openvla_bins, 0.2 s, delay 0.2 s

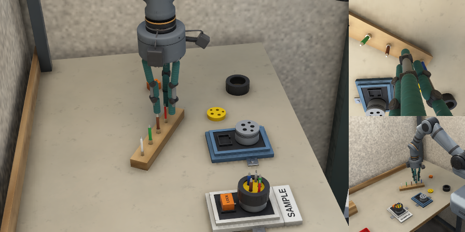R -21 -23 1312, 3 81 59, -76 -36 54, 23. Camera 1677, -4 -81 -59

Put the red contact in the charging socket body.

128 128 128 128 128 128 0
